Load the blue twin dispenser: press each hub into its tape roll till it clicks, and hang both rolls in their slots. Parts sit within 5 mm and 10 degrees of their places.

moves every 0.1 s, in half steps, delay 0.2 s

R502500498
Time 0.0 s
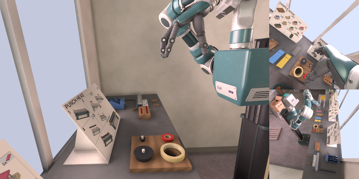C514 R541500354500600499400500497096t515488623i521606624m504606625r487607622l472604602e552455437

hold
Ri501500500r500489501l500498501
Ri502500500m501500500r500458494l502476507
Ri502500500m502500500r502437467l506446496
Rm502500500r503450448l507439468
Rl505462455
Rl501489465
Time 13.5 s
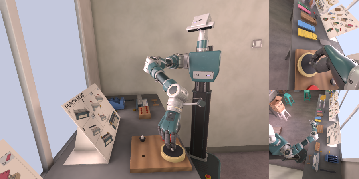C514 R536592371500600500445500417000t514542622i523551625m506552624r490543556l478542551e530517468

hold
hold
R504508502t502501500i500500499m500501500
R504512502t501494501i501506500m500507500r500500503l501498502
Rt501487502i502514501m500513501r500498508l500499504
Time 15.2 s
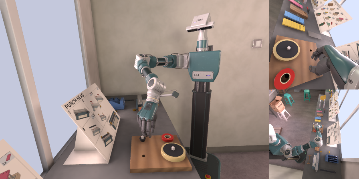C514 R512587392500600500444500417026t515526625i524567625m507568625r490540566l479539560e514513491

R488526514e498506504
R500520502e502508494
Re502502496
hold
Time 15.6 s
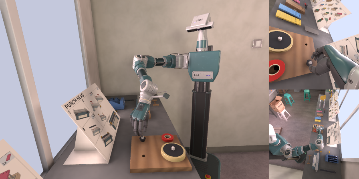C514 R507591396500600500445500417026t515526625i524567625m507568625r490540566l479539560e512514495

hold
R502506500t500503500i500497500m500498500
R502516500t500505500i500495500m500495500
R502520502t500505500i500495500
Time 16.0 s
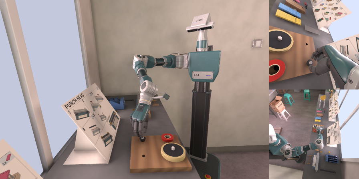C514 R507591396500600500444500417025t515527625i524567625m507567625r490540566l479539560e512514494

R502516502t500505500i500495500m500495500
R502508502t500505500i500495500m500495500
Rt500505500i500495500m500495500
R502500500t500505500i500495500m500495500
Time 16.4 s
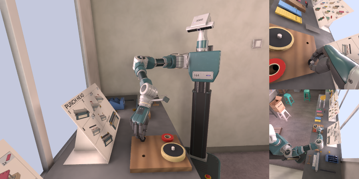C514 R507595396500600500444500417012t515533625i524560626m507561625r490540566l479539560e513515494

Rt500505500i500495500m500495500
Rt499500500i500494500m500495500
R504498502t500504498i499498499m500499499
R504484502t500509497i499497498m499498498r500500498l500500498
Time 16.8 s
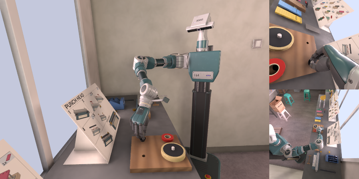C514 R507595396500600500444500417005t515535625i524555626m507556626r490540566l479539560e513516494

R504468502t501512496m499498498r500500497l501500497
R510452500m500496498
R522450502t501509497i499496498r500500497l501501497
R548464501m500495498r500500497
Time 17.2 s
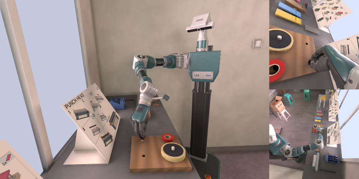C514 R507590396500600500444500417003t515538624i524555625m506557625r490540564l479539557e512513495

R574484503t501508498l500500498
R588498502i499496499r500500497l500500498
R588498504
R584498505r500501497l500501498
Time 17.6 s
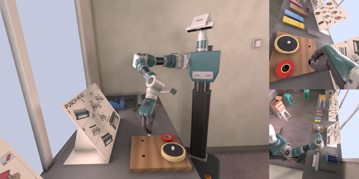C514 R520585397500600500444500417003t515538624i524555625m506557625r490540560l479540555e513510494

R580500505
R564508503
R546514501r500501498l500501498
R522510502
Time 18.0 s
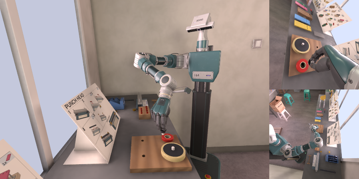C514 R535586397500600500444500417003t515538624i524555625m506557625r490541558l478541553e515510489

hold
Rr499501499
hold
R504502500
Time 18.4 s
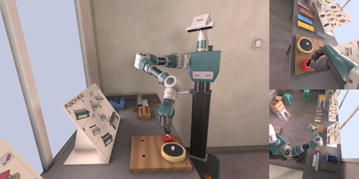C514 R538587397500600500444500417003t515538624i524555625m506557625r490542556l478542551e516511488

R502510500
R500520500
R494518496
R490510492
R486502488
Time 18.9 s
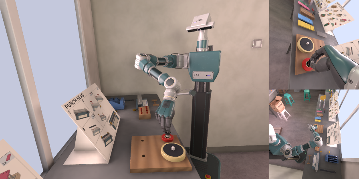C514 R538590397500600500444500417003t515538624i524555625m506557625r490542556l478542551e516513487

R488502488
R494500492
hold
R508502504
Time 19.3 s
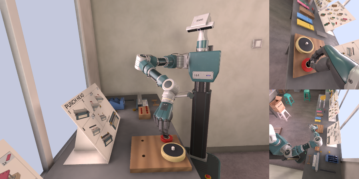C514 R535591395500600500444500417003t515538624i524555625m506557625r490542556l478542551e516513487

R512506508
R510510508
R504512504
R502508502
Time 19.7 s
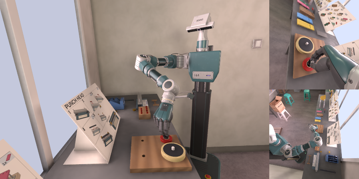C514 R536592395500600500444500417003t515538624i524555625m506557625r490542556l478542551e516514487

hold
hold
hold
R502506500
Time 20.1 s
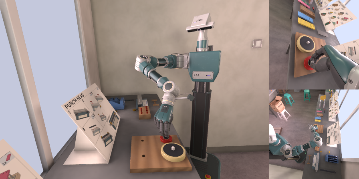C514 R536593396500600500444500417003t515538624i524555625m506557625r490542556l478542551e516515487

R502512500e502504496
R502518502e502504496
R504518502
R504524502
R502528502
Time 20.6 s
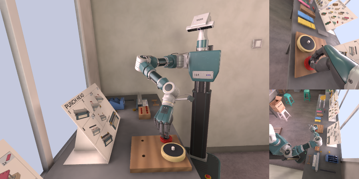C514 R536595395500600499444500417003t515537624i524555625m506557625r490542556l478542551e517515486

R502528502
hold
R502518504
R502508504
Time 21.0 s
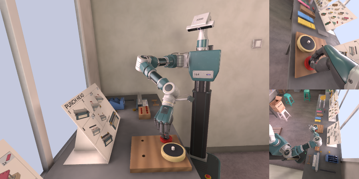C514 R536595395500600499444499417003t515537624i524555625m506556625r490542556l478542551e517515485

R502500502
R502492502
R504490504
hold
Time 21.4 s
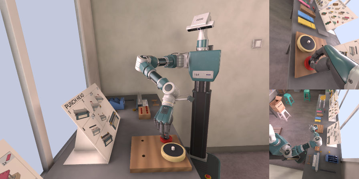C514 R536595395500600500444500417003t515537624i524555625m506557625r490542556l478542551e517515486

hold
hold
R502502500t500507498i499497499m500497499
R502506500t500502500i500499500m500499500
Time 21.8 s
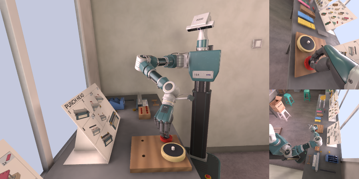C514 R536594396500600500444500417003t515537625i524555625m506557625r490542556l478542551e516514486

Rt500499500i500501500m500501500
R502498500t500499500i500501500
R504480500t500498500i500502500m500502500
R504462496500498502500t500498500i500503500m500503500
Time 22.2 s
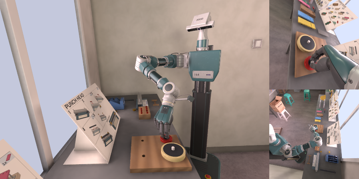C514 R536595396500600500444500417006t515536625i524556626m506558626r490542556l478542551e517515486

R512454484506494512500t500495500i500507500m500506500r500499501l500499501
R517458468510492524500t500491500i500510500m500508500r501497503
R525470456515488530500r500499506l501498505
R523478452515488532500r500499504l501499504
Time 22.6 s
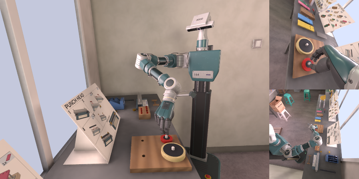C514 R537587393492600504447499415018t515531625i524563626m506564625r490541557l478541552e520510482

R523488454515488534500r500500503
R523494458515486534500r500501504l501499503
R523502460515486532500r500501504
R521506460513486532500l500499502e561518445
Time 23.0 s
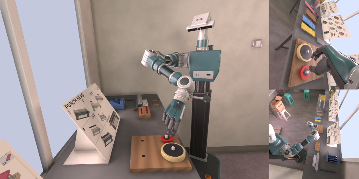C514 R540584383469594513456497410026t515526625i524568626m506567626r490540562l479539556e531507468

R521514460513486534500r500500502l500500502e559534451
R521520462515486534500r500499501e563542451
R519522466515488532500e563538457
R519522468513488530500
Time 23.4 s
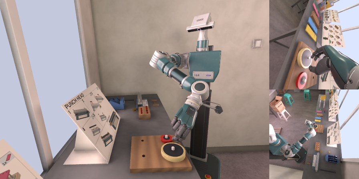C514 R543586375447583518465498406027t515526625i524568626m506567626r490541566l479539559e543512458

R516518476508490522500e544540473
R512510482506494516500
R504504492502498508500
R502500498500498504500
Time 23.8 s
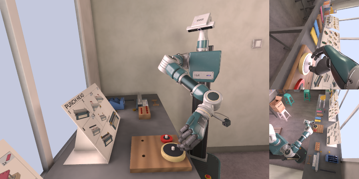C514 R545590369433572520471500404027t515526625i524568626m506567626r490540566l479539559e553519452

R502500502
hold
hold
Rt500496500i499505501m500496497
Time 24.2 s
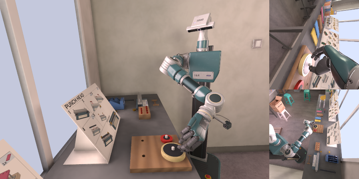C514 R545590369432571520472500404027t515526625i524568626m506567626r490540566l479539559e554519451

Rt500485501i497518502m499484486
Rt500472500i495529500m499477468
Rt500468498i495530497m500482457
Rt500476497i494520496m501494467
hold
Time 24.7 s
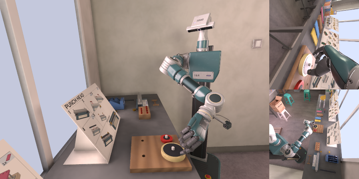C514 R545590369432571520472500404055t515500625i519596626m505544592r490540566l479539559e554519451

Rm500501494
hold
hold
hold
hold
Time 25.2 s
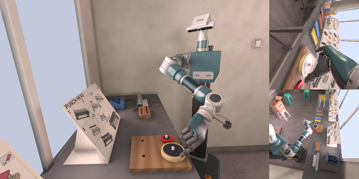C514 R545590369432571520472500404072t515488623i515605624m506544574r490540566l479539559e554519451

R500502502
R496516504e494526504
R490530506e488546508
R486536508e488550508
R482532506e490534510
R484522506e492520508
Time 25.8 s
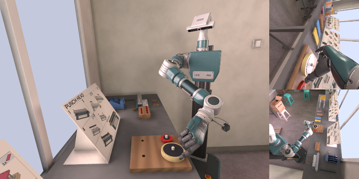C514 R543595369432571520472500404072t515488623i515605624m506544574r490540566l479539559e552525453

R488514506
R494508504
hold
hold
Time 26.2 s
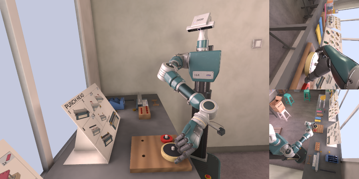C514 R540599370432571520472500404072t515488623i515605624m506544574r490540566l479539559e550528454

hold
R502498502
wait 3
Rt500504502i499490502
Ri499489502
Rt500504501i500491501
Rt500504501i500497501
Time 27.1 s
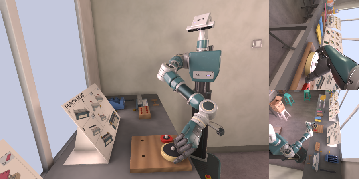C514 R540599370432571520472500404067t515489624i515599625m506544574r490540566l479539559e550528454

Rt500513503i501489502m500499498r500500498l500501499
Rt500521504i501480502m500500497r500500497l501500497
R502492502t500523504i501476502m501500497r500500497l501500497
R502476502t500524503i501475501m501500497r500500497l501500497
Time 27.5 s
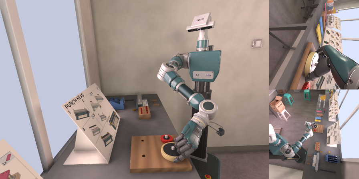C514 R540599370432571520472500404064t515492624i515597625m506544573r490540564l479539558e550528454

R500452506500502498500m500500497r500500497
R494426516498506492500m500500497r500500497l500500498
R489412534496512486500m500500497r500500497l500500498
R477410558492520480500
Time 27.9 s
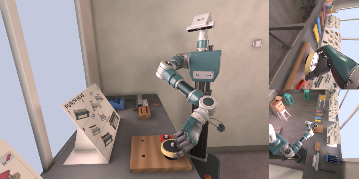C514 R540590372434572520471500404062t515493625i515597625m506544569r490540561l479539555e547522455

R467420577490524476500m500500497r500501497l500501498
R458430589490526472500
R454440595490526472500m500500497
R452448597488526474500m500501498r499501499l500501499
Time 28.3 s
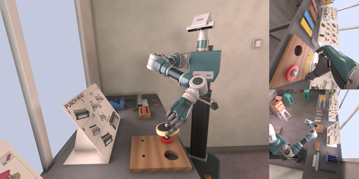C514 R534574386450583523457499410063t515493624i515597625m506544565r490541557l479540552e531511468

R450454599486526474500e426490603
R446460599486526474500
R442464601484526476500i501475501m500500499r500502499l500501499
R442468601484526476500
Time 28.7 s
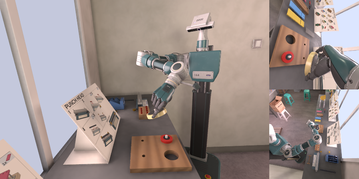C514 R524565406470593521442499419063t515493624i515597625m506545563r490541557l478541552e515507489

R440472601482526478500
R440474601482526478500
R438476601480526480500
R438480601480526480500
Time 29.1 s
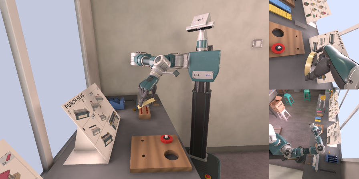C514 R513560426488599511428499431063t515493624i515597625m506545563r490543556l478542551e507508516

R438482599478524480500
R438484599478524482500
R436486599476524484500
R434490599476526484500
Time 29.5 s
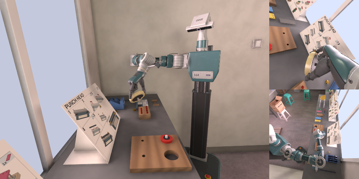C514 R500556447503600496417500444063t515493624i515597625m506545563r490543556l478542551e507513545

R434492599476526486500
R434492599474524488500
R434494599474524488500
R434498599474526490500e562524591
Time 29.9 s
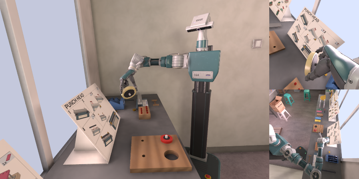C514 R486554466510597476408500460063t515493624i515597625m506545563r490543556l478542551e516517570

R434500597472526492500e561530577
R432504595472524492500e559526569
R432506595472524492500e557520559
R432510595472526494500e553520549
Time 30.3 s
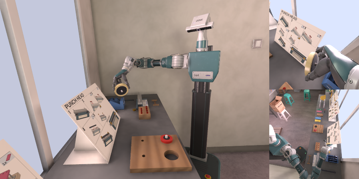C514 R472554486510589456403500477063t515493624i515597625m506545563r490543556l478542551e528522587

R434514593470526497500
R434520591470524499500
R434528589474522500500e532518523
R437538581480518500500e520524512
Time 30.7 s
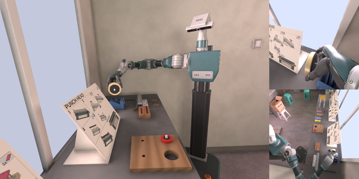C514 R457557504504577437400500494063t515493624i515597625m506545563r490543556l478542551e539526596

R449544565488512500500
R467544541
R484534520
R496516506
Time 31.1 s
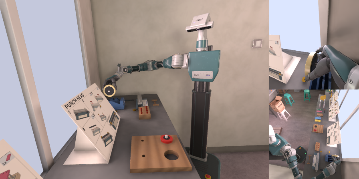C514 R446566518498571429400500503063t515493624i515597625m506545563r490543556l478542551e541529597

hold
hold
hold
R502498498
R502498496
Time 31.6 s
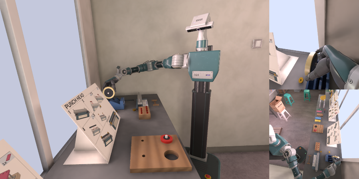C514 R445568519498571429400500503063t515493624i515597625m506545563r490543556l478542551e541530597

hold
R504498496
hold
hold
R496514496500498500500
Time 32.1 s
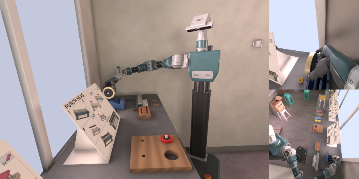C514 R445568519498571430400500503063t515493624i515597625m506545563r490543556l478542551e541529597

R492532494500496500500
R492544494t501522503
R498548498e490512490
R504548500e494516492
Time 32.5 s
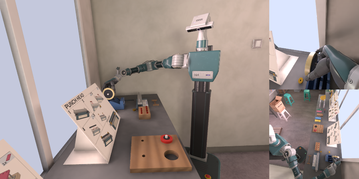C514 R444572518499571429400500501063t515493624i515597625m506545563r490543556l478542551e539530595

R504546500
R504538500
R504530500
R504522500
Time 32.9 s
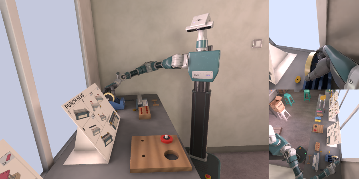C514 R443582518499571429400500501063t515492624i515597625m506545563r490543556l478542551e538532594

R504518498
R504510498
hold
hold
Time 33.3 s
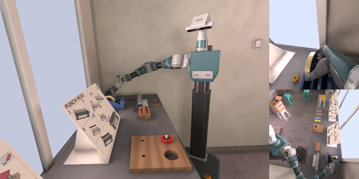C514 R443587518499571429400500502064t515492624i515597625m506545563r490543556l478542551e537532593

Rt500511502i500487501
R504498498t499500500i499500500
R504496498t500499500i500501500
Rt500498500i500501501
Rt500498500i500501501
R502494500t500498499i500501500
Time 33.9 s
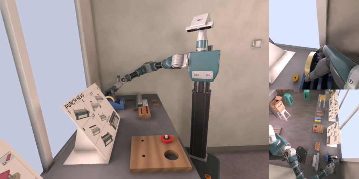C514 R443587518499571430400500501067t515490624i515600625m506545563r490543556l478542551e537532593

R502480504t500498499i500506498m500499504r500498504l500499503
R504460510i500507498m500498507r500499504
R504436510i500506498m500499509r500498507l501498506
R506420504i500501499l500499503e510494510
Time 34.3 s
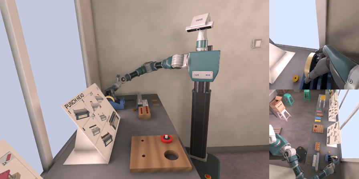C514 R443583519499571430400500501071t515487623i515605624m506543566r490542559l478541553e538532594

R512408490506496500500m500501504r500500503l500500503e502490504
R522406474514490500500r500500502l500500502e496482500
R537420451522484502500i500501500m500500502r500500502e486478492
R551442435526478502500
